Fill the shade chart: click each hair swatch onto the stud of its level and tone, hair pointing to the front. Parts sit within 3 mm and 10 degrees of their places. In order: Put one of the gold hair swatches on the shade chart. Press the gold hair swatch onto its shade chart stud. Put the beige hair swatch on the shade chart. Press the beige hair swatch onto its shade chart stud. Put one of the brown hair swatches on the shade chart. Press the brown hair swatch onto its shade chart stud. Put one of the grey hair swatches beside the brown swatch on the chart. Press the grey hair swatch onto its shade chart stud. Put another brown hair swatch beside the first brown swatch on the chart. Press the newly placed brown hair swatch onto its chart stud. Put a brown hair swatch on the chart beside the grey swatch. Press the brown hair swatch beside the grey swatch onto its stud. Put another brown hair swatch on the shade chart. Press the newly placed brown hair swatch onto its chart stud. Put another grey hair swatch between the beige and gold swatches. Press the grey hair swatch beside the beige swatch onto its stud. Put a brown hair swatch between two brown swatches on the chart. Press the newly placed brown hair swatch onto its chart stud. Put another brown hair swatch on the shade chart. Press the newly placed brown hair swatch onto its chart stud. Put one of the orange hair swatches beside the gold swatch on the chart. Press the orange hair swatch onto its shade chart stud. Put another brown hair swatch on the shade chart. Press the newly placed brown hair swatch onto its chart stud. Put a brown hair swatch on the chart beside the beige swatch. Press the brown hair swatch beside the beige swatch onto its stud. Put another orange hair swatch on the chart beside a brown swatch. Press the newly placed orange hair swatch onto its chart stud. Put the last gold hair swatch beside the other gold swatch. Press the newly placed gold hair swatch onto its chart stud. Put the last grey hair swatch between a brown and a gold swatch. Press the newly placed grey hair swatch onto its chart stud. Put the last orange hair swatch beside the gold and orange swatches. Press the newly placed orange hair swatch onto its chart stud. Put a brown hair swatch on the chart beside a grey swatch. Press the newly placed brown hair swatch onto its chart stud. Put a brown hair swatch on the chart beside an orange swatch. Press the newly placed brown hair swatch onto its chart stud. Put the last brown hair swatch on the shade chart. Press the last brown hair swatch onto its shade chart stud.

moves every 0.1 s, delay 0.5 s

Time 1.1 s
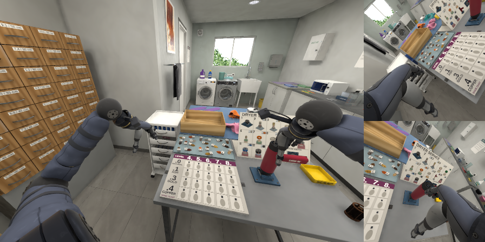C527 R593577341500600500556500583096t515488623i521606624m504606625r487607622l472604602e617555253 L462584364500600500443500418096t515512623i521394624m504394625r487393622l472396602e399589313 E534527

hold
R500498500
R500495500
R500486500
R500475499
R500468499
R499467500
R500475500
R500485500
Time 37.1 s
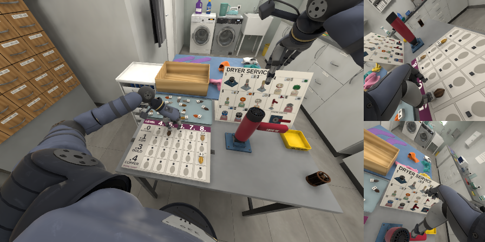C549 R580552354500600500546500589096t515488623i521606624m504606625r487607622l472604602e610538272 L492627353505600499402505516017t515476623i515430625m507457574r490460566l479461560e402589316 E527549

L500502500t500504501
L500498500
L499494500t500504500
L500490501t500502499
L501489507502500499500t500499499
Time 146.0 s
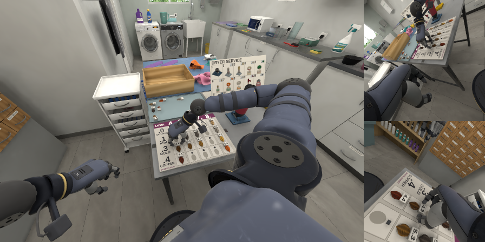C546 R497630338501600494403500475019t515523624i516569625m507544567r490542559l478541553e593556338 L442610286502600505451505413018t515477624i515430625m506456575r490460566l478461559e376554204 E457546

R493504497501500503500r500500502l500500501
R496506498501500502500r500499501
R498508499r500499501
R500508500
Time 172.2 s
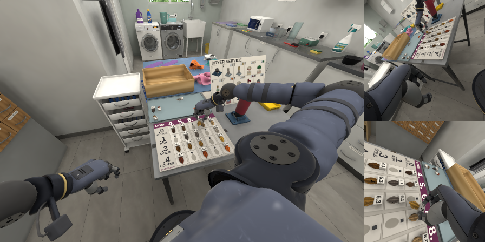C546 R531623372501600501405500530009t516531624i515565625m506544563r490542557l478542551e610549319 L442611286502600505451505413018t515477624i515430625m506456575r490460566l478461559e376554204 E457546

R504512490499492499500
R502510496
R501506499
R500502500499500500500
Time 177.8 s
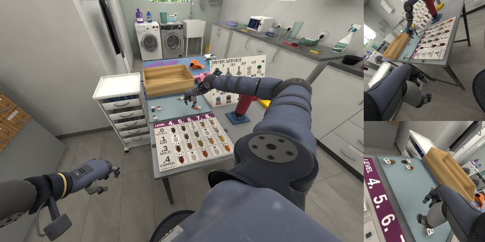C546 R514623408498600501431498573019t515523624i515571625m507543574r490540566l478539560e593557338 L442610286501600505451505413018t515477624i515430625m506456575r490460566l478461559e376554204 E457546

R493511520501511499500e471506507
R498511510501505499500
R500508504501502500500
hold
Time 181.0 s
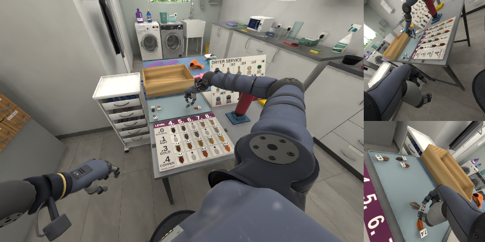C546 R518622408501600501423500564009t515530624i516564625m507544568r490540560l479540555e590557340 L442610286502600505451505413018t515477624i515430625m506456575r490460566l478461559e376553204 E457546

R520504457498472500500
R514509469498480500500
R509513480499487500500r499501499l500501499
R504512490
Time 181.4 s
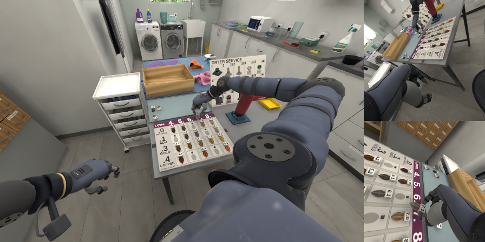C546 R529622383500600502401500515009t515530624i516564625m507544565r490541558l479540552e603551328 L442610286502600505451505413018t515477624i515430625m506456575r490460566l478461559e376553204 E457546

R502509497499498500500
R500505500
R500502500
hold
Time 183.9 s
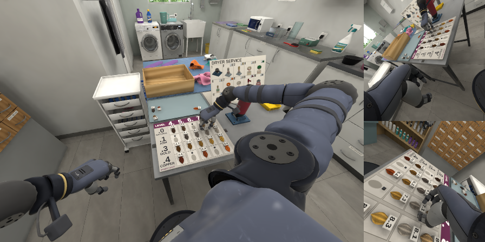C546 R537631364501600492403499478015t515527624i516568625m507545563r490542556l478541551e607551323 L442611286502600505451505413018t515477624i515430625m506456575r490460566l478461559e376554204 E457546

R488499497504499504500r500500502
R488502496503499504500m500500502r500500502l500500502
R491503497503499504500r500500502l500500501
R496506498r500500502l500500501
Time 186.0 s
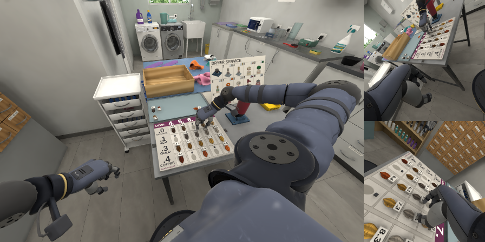C546 R532628364496600500403496476018t515524625i515571626m506543574r490540566l479539560e608550323 L442611287502600505451505413018t515477624i515430625m506456575r490460566l478461559e376554205 E457546

R500490507500508500500t500501499 L500500500
R500494515500516500500
R501498522500523499500
R501500527500529499500
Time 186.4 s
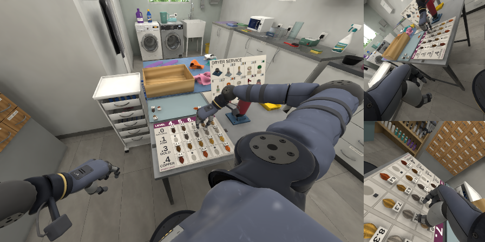C546 R531626363494600499403494475019t515523626i515571626m506543574r490540566l479539560e608550321 L442610286502600505451505413018t515477624i515430625m506456575r490460566l478461559e376554204 E457546

R501500530500533499500
R501500531500534499500
R500500531500534498500
R500500530500533498500e494502509
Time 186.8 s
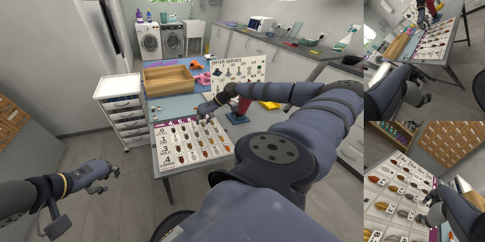C546 R532623368494600500400494494019t515523625i515571626m506543574r490540566l479539560e609549320 L442610286502600505451505413018t515477624i515430625m506456575r490460566l478461559e376554204 E457546

R500500530500532499500
R500500531500533499500
R501501532500535499500
R501500533500536499500
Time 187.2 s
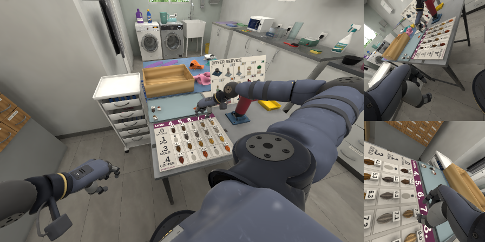C546 R532623381496600501409496541018t515523625i515571626m506543574r490540566l479539560e609547320 L442610286502600505451505413018t515477624i515430625m506456575r490460566l478461559e376554204 E457546

R501499534500535499500
R501500531500533499500
R501502527499529499500
R500507520499522499500
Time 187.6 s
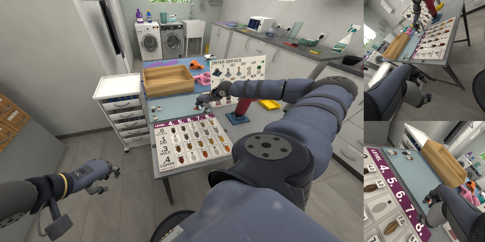C546 R532623394499600501440499580018t515523625i515571626m506543574r490540566l479539560e606548324 L442611286502600505451505413018t515477624i515430625m506456575r490460566l478461559e376554204 E457546

R500511513500514499500
R501512506501507499500
R501510502500503500500
R500506500500501500500
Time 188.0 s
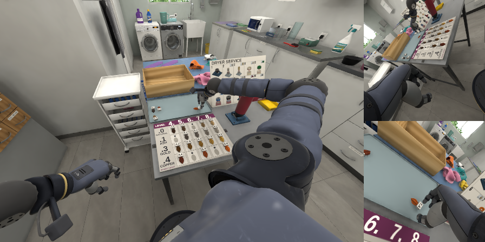C546 R533623407499600500481500598018t515523625i515571626m506543574r490540566l479539560e599554333 L443611286502600505451505413018t515477624i515430625m506456575r490460566l478461559e376554204 E457546

hold
hold
hold
R500504500
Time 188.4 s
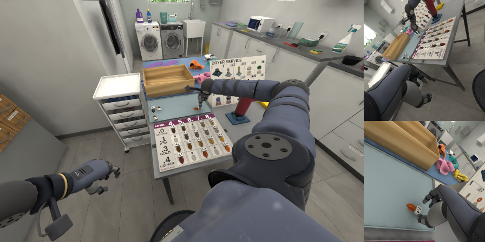C546 R533627413500600500505500600018t515523625i515571626m506543574r490540566l479539560e593558338 L443611286502600505451505413018t515477624i515430625m506456575r490460566l478461559e376554204 E457546

R500510500
R500512500
R500510500
hold
Rt500505500i500494500
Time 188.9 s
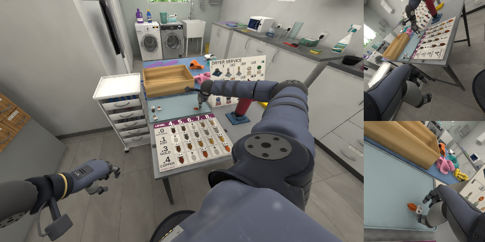C546 R533629413500600500505500600018t515523625i515571626m506543574r490540566l479539560e592558338 L443611286502600505451505413018t515477624i515430625m506456575r490460566l478461559e376554204 E457546

Rt500506500
Ri500493500
Rt500505500i500493500
R500498500t500501499i500497499
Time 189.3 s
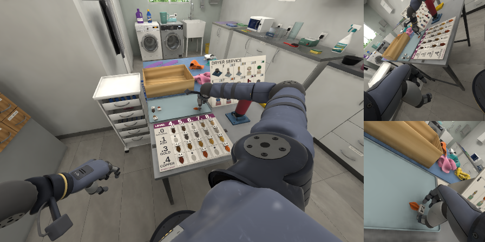C546 R533632413500600500505500600018t515523625i515571626m506543574r490540566l479539560e591559339 L442611286502600505451505413018t515477624i515430625m506456575r490460566l478461559e376554204 E457546

R500494499500499500500t501506498i501494498m500501499r500500499l500500499
R500488498t501510497i502490497m500500497r500500497l501500497
R501482494500496500500t501513497i502489497
R502479487500491500500m500500497r500500497
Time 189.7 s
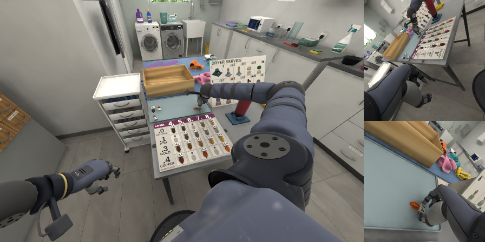C546 R533633413500600500505500600011t515528625i515566626m506543574r490540566l479539560e591559339 L442611286502600505451505413018t515477624i515430625m506456575r490460566l478461559e376554204 E457546

R504482476500484500500i501489497m500500497r500500497l501501497
R505488466500477500500m500500497
R507494458500471500500m500500497r500500497
R508499452500467500500i502488496m500500497r500500497l500500498e526480467
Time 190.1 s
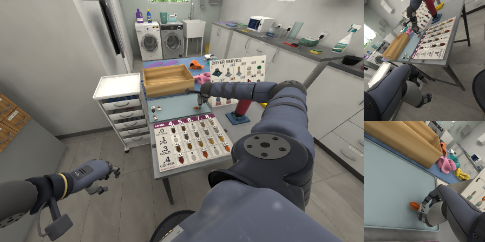C546 R533630413500600500505500600010t515529624i515564626m506544573r490540565l479539559e592559338 L442611286502600505451505413018t515477624i515430625m506456575r490460566l478461559e376554204 E457546

R508501449499465500500e524480466
R507500449499465501500m500500497r500501497l500500498
R507500453499467501500
R507501456499469500500m500500497l500501498
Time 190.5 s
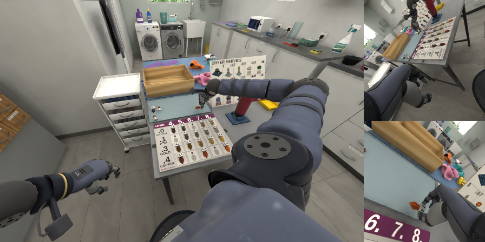C546 R535623403501600500481500598009t515529624i515563626m506544570r490540561l479540555e601552331 L442611286502600505451505413018t515477624i515430625m506456575r490460566l478461559e376554204 E457546

R507500456499469500500e512497475
R507500454499468500500m500501498r499501499e513507474
R507500451499466501500
R507500450499465501500
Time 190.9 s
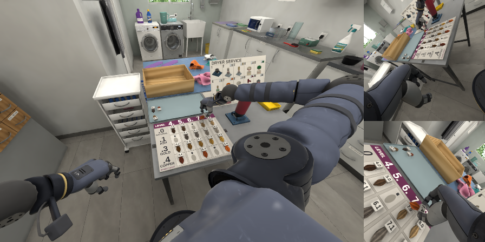C546 R538623382501600500436500576009t515529624i515563625m506544566r490540558l479540553e611543317 L442611286502600505451505413018t515477624i515430625m506456575r490460566l478461559e376554204 E457546

R506501452499466501500r500502499l500501500
R506503458499470500500
R505506467499476500500
R504511477499484500500
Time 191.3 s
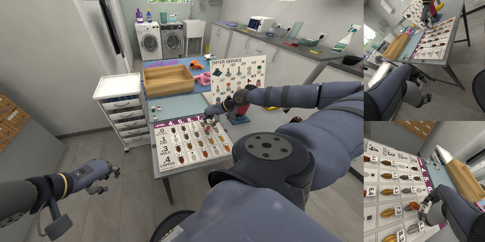C546 R541622362501600501408501539009t515529624i515563625m507544563r490541557l479541551e616540305 L443611286502600505451505413018t515477624i515430625m506456575r490460566l478461559e376554204 E457546

R502512488499491500500
R501511495
R500507499
R500503500
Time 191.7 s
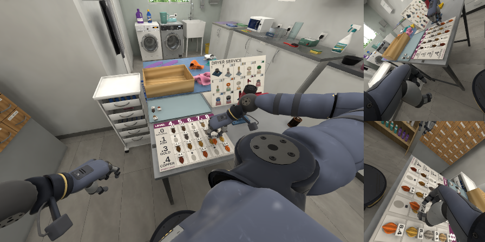C546 R544623342500600501400500491010t515529624i515563625m507545563r490543556l478542551e619542297 L442611286502600505451505413018t515477624i515430625m506456575r490460566l478461559e376554204 E457546

hold
hold
R499502499500501499500
R499504498500503499500
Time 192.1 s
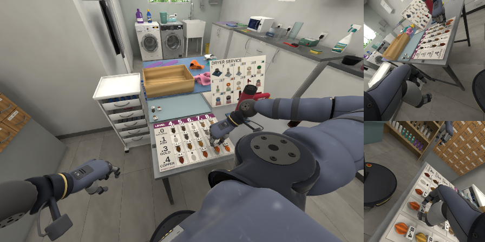C546 R545628335500600500403500475010t515529624i515563625m507545563r490543556l478542551e619543297 L442611286502600505451505413018t515477624i515430625m506456575r490460566l478461559e376554204 E457546

R499505499
R500505500t501509498i501492498
R500505500t500503499i500497499
Rt500499500i500501500
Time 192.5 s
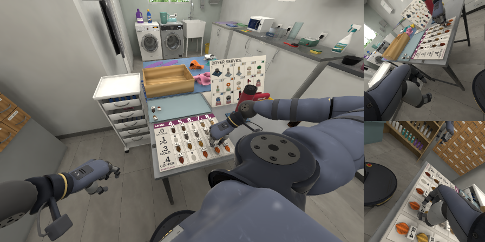C546 R545629335500600500403500475010t515529624i515563625m507545563r490543556l478542551e619543298 L442611286502600505451505413018t515477624i515430625m506456575r490460566l478461559e376554204 E457546

R500502500t500498500i500502500
Rt500497500i500503500
R500500500t500496500i500504500
R500497500t500496500i500505500m500499505r500498504l501498502
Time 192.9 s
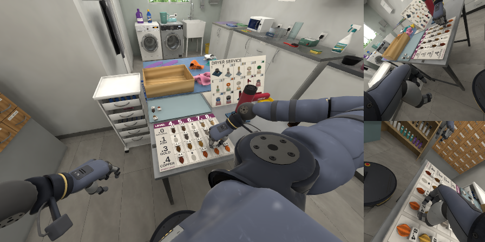C546 R545631335501600500403501477010t515529624i515563625m507545563r490543556l478542551e619543299 L442611286502600505451505413018t515477624i515430625m506456575r490460566l478461559e376554204 E457546

R500493499m500498507l501497503
R500489499m500499509r500498507l501498505
R499488499r500500504l500499503
R497490500500499501500m500501504r500500504l500500502
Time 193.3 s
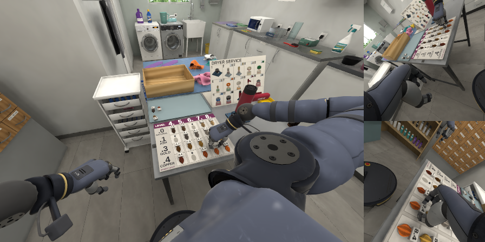C546 R545632335501600500403501477014t515526624i515566625m507545563r490543556l478542551e619543299 L442611286502600505451505413018t515477624i515430625m506456575r490460566l478461559e376554204 E457546

R492495499499499503500l500500502
R488499498499498505500m500500502r500500502
R489502498499498505500r500500502
R492503498499499503500l500500502
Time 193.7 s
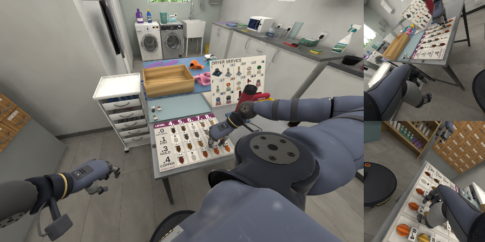C546 R545628334501600500403501477019t515523624i515571625m507543571r490541561l479539555e619543298 L442611286502600505451505413018t515477624i515430625m506456575r490460566l478461559e376554204 E457546

R496505498
R498507499r500499501
R500508500l501500501
R500510500t500501500
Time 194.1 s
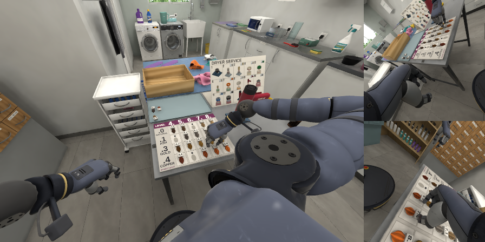C546 R541626334497600499403497476019t515523624i515571625m507544573r490541564l478539557e619544298 L442611286502600505451505413018t515477624i515430625m506456575r490460566l478461559e376554204 E457546

R500512501
R500513501
R501513500499499502500
Rt500501501
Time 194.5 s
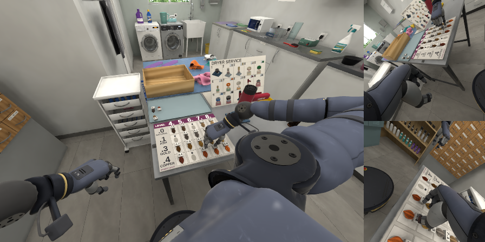C546 R539628334494600499403494475020t515522624i515571625m507543574r490540566l478539559e619545300 L442611286502600505451505413018t515477624i515430625m506456575r490460566l478461559e376554204 E457546

hold
Rt501501501
R500512501 L500500502
R500508501t501501502
